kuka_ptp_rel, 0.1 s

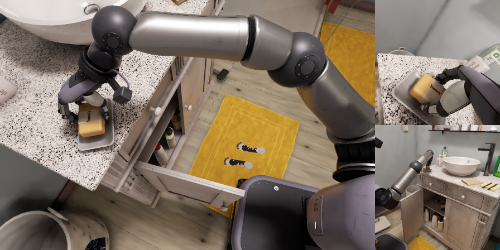R joints 132 12 38 43 -18 -58 -9, 655 -51 478, -1 20 -98, 91 41 7, 42, tips 13 9 104, 20 64 105, 5 65 105, -8 36 47. Torso joints 443. Camera 400 91 881, 12 -39 -91, -97 -25 -2

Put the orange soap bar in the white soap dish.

PTP_REL {A1 0.15, A2 0.11, A3 -0.08, A4 0.48, A5 -0.02, A6 0.30, A7 0.07}
GRIP(27.6)
